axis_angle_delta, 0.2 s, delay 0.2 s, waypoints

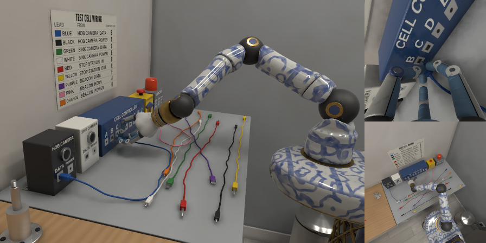R 736 111 52, 83 -1 -56, -56 -3 -83, 6, tips 0 -7 141, 12 3 144, -13 2 144. Base. Camera 317 962 433, 23 -92 -32, -96 -26 7

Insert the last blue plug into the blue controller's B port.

position: 1.1 0.0 0.0; rotation: 0.58 -0.80 -0.15 0.1; gripper: 2.3; thumb: 0.0 1.8 -1.3; index: -3.2 -1.4 -2.7; middle: 3.3 -1.4 -2.7
base: 0.0 0.0 0.0
